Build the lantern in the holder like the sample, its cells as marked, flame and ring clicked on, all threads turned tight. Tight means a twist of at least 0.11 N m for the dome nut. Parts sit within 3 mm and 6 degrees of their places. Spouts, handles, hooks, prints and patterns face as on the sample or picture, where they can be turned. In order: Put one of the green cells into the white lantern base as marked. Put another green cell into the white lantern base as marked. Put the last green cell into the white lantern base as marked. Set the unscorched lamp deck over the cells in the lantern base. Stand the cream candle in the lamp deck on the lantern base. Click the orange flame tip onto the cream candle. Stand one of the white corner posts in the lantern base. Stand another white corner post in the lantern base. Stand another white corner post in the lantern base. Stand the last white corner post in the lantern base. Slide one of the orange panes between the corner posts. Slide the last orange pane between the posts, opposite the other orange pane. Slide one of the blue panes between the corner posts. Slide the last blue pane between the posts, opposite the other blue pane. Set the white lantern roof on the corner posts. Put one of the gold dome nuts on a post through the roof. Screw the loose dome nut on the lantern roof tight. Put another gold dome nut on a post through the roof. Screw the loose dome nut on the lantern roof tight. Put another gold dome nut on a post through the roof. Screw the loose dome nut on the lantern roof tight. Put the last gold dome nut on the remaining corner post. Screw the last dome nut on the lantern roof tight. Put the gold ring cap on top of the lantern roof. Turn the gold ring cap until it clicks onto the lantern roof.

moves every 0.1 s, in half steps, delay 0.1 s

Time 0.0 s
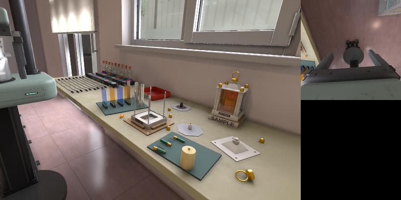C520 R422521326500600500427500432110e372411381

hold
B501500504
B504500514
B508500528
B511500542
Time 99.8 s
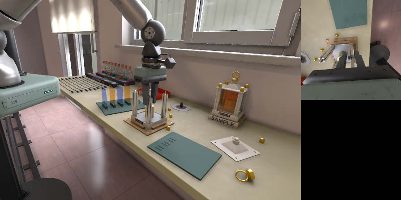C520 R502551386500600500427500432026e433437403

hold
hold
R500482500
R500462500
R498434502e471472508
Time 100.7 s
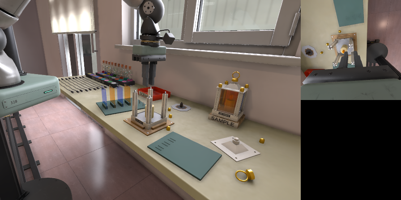C520 R499533391500600500425500434017e423427406

R450504582500508500500
R447514589500508500500
R445516589500510500500
R445516591500510500500
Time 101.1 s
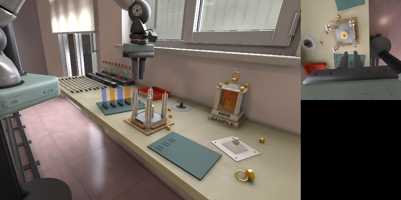C520 R487535410500600500421500439017e414423414

R447514591500508500500
R445514591500508502500
R445516591500510502500
R445516589500510500500
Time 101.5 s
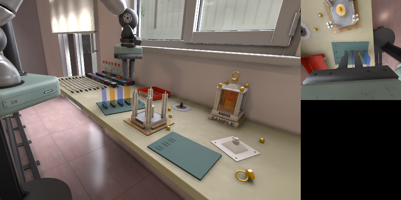C520 R476537428500600500417500444017e408421420

R448518585500508500500
R464528560500506500500
R482538531
R494528511502502500500
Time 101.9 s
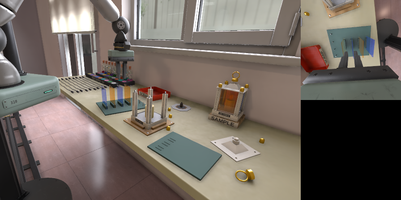C520 R467543443500600499414500448017e403422427

hold
hold
hold
R505502505
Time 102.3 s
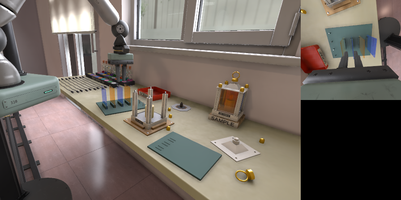C520 R466545444500600500414500449017e404423428

R514504510
R525508517
R531512520500498500500
R527522516
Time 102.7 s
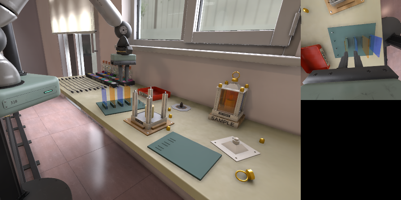C520 R471547447500600500414500448017e407426431

R520530509
R511534504
R502534502
R500526500
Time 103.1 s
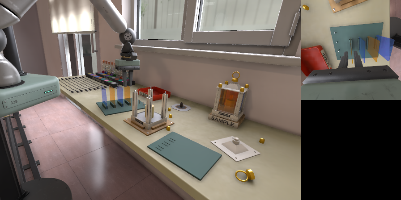C520 R474554449500600500414500448017e412431434

R500516500
R500506500
hold
hold
R500500500500500500497
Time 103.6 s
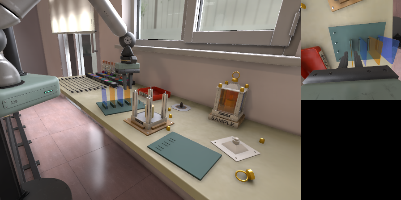C520 R474556449500600500414500448017e413432434

hold
R500500500500500500497
hold
R500500500500500500497
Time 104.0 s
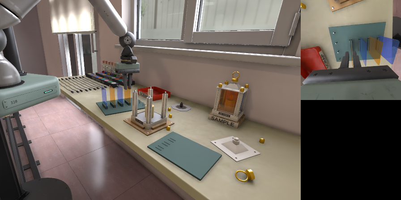C520 R474556449500600500414500448011e413432434

hold
R500500500500500500497
hold
hold
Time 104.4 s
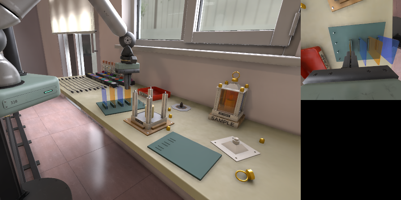C520 R474556449500600500414500448001e413432434

hold
hold
hold
R500484500e488494504
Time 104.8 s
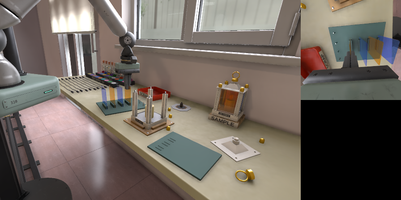C520 R474556449500600500414500448001e413432434

R500464500
R500434500
R502412498
R503406495
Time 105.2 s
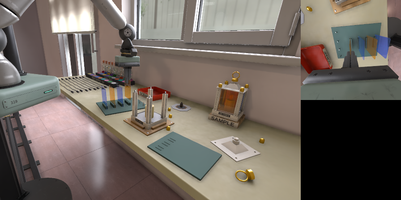C520 R474543449500600500414500448001e407426431

R509410491
R524428472498496502500
R540446456500492500500
R556464439500490500500
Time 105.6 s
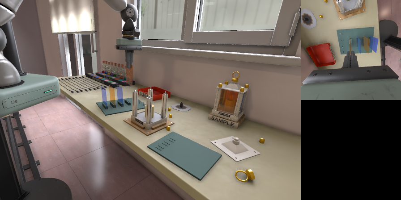C520 R478528444500600500416500446001e403421426

R562474428500490500500
R568480425500490500500
R566478425500490500500
R566480425500488500500
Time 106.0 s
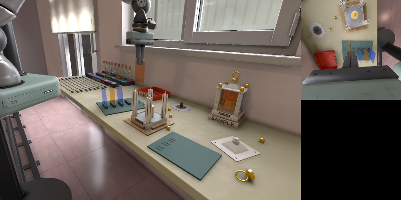C520 R492521429500600500420500440001e410422420

R568480425500488500500
R566480425500490500500
R560484430500490500500
R542508453
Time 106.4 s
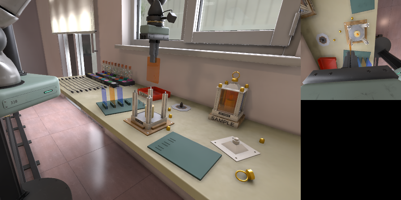C520 R508517411499600500426500433001e422428413

R519530479500498498500
R505524495
hold
hold
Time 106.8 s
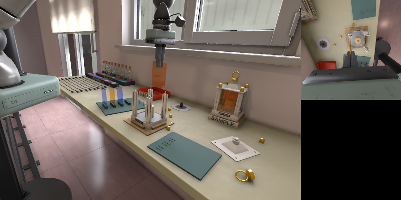C520 R510521408500600500427500432001e425431412

R500500500
hold
R500506500
R500514500
R500520500498498500500
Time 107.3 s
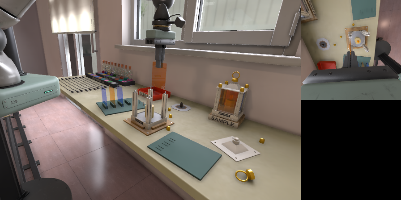C520 R510522408500600500427500432001e425431412

R500522500
R498518502
R500512500
R500506500
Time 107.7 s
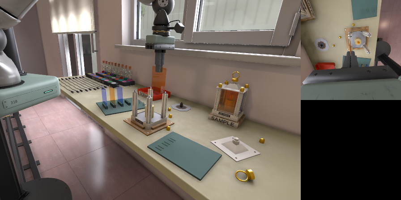C520 R510526408500600499427500431001e427432413

hold
hold
hold
R500512500e505508507
R500530500
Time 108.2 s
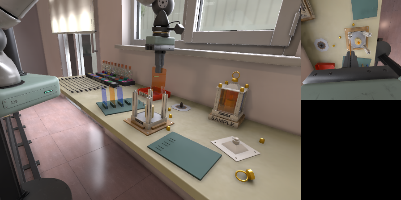C520 R510527408500600499427500431001e427433413

R500552500
R500568500
R500576500
R500570500
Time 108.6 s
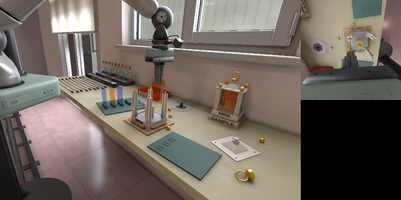C520 R510541408500600499427499431001e432438414

R500552500
R500536500
R500522500
R500512500
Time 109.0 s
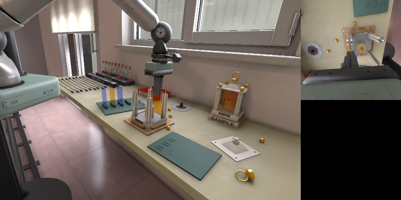C520 R510550408500600499427500431001e434441415

R500504500
hold
hold
R500500500500500500513
hold
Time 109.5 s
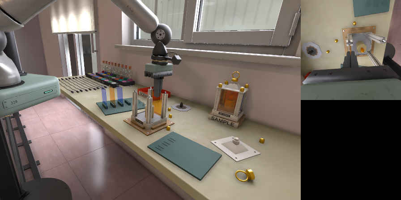C520 R510551408500600499427500431002e435442415

hold
hold
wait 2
R500478500
R496456503
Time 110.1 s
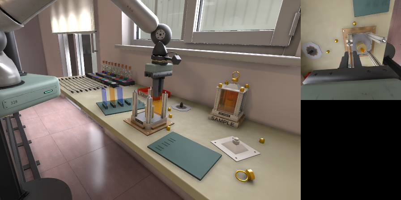C520 R510549408500600499427500431014e434441415

R482446513500502500500
R461452526500506500503
R439472541500508500500
R421494554500510502500
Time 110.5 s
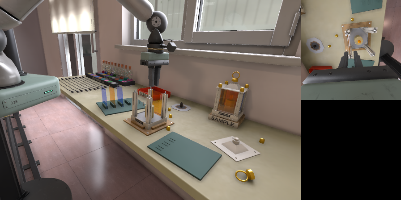C520 R504540412501600500425500434017e428435416

R412506562500510502500
R412506562500510500500e440466531
R414506559500512500500
R414506559500512500500
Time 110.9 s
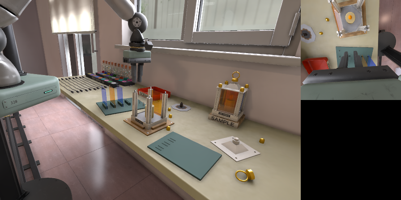C520 R485541425500600500420500440017e416427421

R412506558500510500500
R414506559500510502500
R430516549500510502500
R450524534500506500500
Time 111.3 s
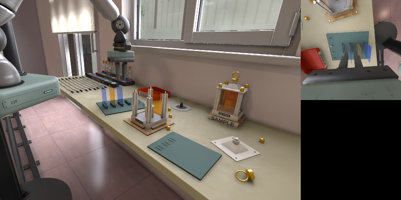C520 R465543439500600500415500447017e402421426

R474518518
hold
R500500500
hold
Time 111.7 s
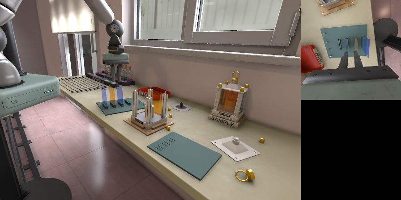C520 R461545441500600500415500448017e400421428

R498500498
R491504493
R482510491
R480522489
R482530489
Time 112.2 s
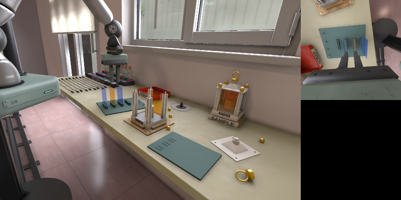C520 R459546440500600500415500448017e400420427

R489536494
R496536499
R500530500
R500518500
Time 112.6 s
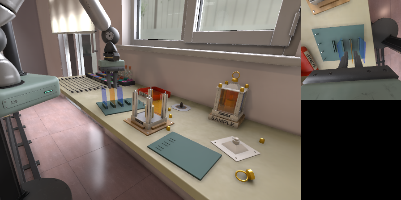C520 R457554438500600500415500448017e403423428

R500508500
hold
hold
R500498500500500500497
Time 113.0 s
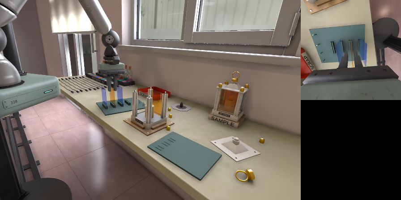C520 R457556438500600500415500448017e405424429

hold
R500500500500500500497
hold
R500500500500500500497
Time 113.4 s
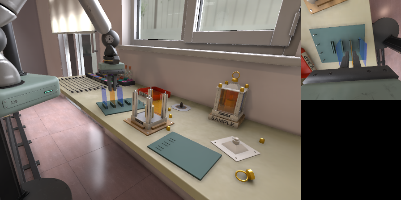C520 R457556438500600500415500448011e405424429

hold
R500500500500500500497
hold
hold
